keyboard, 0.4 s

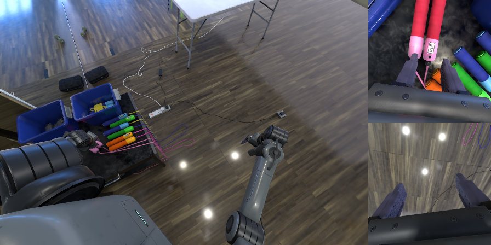R 364 731 174, 0 100 0, -73 0 68, 94. L -545 804 222, -30 94 16, 48 0 88, 44. Base. Head 43 66. Camera 900, 0 91 41, 100 0 0

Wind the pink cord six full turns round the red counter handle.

L> d3 f39 w8
